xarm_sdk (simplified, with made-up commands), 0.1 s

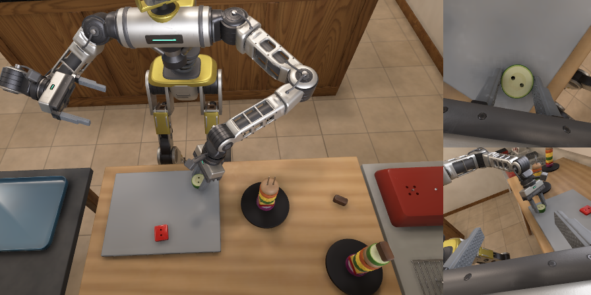R 356 -175 1124, 12 93 -34, 99 -14 -4, 110. L 481 107 890, 19 -38 -91, -89 -45 0, 46. Camera 881 213 1732, -53 -3 -85, -2 100 -3
right.set_servo_cartesian([356.1, -175.4, 1123.9, -172.5, -70.0, 74.7])
right.set_gripper_position(850)
left.set_servo_cartesian([481.2, 106.8, 890.5, 179.9, -24.8, -63.3])
left.set_gripper_position(353)

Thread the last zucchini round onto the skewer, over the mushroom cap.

right.set_servo_cartesian([356.1, -175.4, 1123.8, -172.5, -70.0, 74.8])
left.set_servo_cartesian([481.7, 107.0, 891.9, 179.9, -24.8, -62.8])
left.set_gripper_position(332)
